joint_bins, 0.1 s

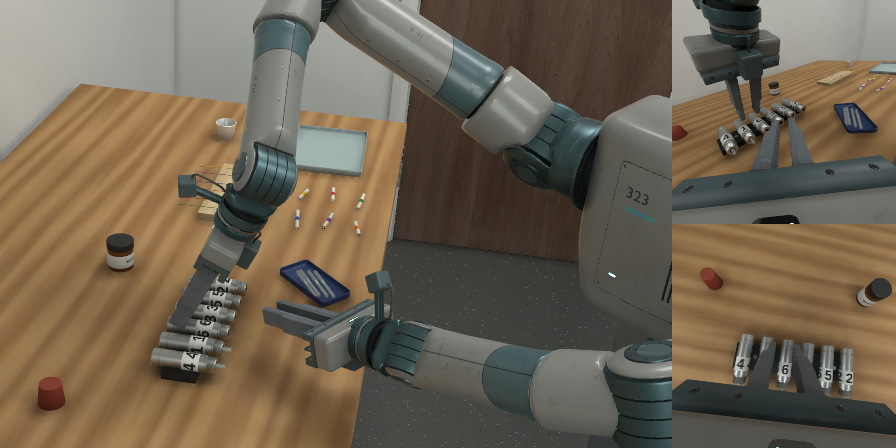R joints -37 128 17 118 79 -60 111, 559 -503 54, 24 -35 -91, -81 -58 0, 29. L joints 90 -6 -113 94 -41 -12 -47, 472 -398 66, -1 -96 -26, -100 1 0, 16. Torso joints 561. Camera 1325 427 876, -66 -57 -48, -68 73 8

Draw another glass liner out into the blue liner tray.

125 131 130 125 130 129 128 59 128 128 128 128 128 128 128 32 128
